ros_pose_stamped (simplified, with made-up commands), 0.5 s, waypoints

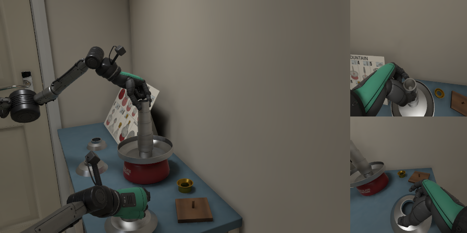R 525 -161 68, 15 69 -70, 98 -21 0, 54, tips 15 0 124, 15 94 126, 6 44 74, -10 40 66, -21 39 59. L 674 73 265, 20 -47 -86, -91 -42 2, 19, tips 15 -21 124, 16 -66 125, 7 -45 63, -10 -42 56, -22 -41 51. Base. Camera 302 -835 567, 45 83 -33, 88 -48 0
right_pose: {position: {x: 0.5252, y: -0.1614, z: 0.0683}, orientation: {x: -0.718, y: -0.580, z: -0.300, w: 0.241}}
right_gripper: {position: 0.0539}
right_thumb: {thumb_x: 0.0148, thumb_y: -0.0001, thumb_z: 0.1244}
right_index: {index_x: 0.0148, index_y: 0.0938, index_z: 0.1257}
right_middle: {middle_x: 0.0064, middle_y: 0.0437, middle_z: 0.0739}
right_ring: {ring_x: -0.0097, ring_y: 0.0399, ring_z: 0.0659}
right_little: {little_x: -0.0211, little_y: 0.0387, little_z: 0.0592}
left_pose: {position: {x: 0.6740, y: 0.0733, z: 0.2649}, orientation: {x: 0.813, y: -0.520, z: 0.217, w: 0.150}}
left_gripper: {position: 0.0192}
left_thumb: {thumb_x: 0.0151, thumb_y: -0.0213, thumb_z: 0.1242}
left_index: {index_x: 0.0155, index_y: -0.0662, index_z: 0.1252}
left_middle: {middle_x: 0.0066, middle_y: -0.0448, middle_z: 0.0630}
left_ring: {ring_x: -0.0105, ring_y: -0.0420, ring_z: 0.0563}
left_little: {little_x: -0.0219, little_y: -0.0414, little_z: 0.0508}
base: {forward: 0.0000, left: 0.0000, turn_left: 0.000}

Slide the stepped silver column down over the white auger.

right_pose: {position: {x: 0.5250, y: -0.1614, z: 0.0684}, orientation: {x: -0.718, y: -0.580, z: -0.300, w: 0.241}}
right_gripper: {position: 0.0538}
right_thumb: {thumb_x: 0.0148, thumb_y: 0.0000, thumb_z: 0.1244}
right_index: {index_x: 0.0148, index_y: 0.0940, index_z: 0.1257}
right_middle: {middle_x: 0.0064, middle_y: 0.0439, middle_z: 0.0734}
right_ring: {ring_x: -0.0097, ring_y: 0.0399, ring_z: 0.0661}
right_little: {little_x: -0.0209, little_y: 0.0387, little_z: 0.0592}
left_pose: {position: {x: 0.6739, y: 0.0738, z: 0.2553}, orientation: {x: 0.813, y: -0.520, z: 0.218, w: 0.150}}
left_gripper: {position: 0.0043}
left_thumb: {thumb_x: 0.0191, thumb_y: -0.0423, thumb_z: 0.1192}
left_index: {index_x: 0.0181, index_y: -0.0470, index_z: 0.1187}
left_middle: {middle_x: 0.0066, middle_y: -0.0449, middle_z: 0.0629}
left_ring: {ring_x: -0.0105, ring_y: -0.0430, ring_z: 0.0553}
left_little: {little_x: -0.0215, little_y: -0.0414, little_z: 0.0507}
base: {forward: -0.0002, left: 0.0000, turn_left: 0.000}
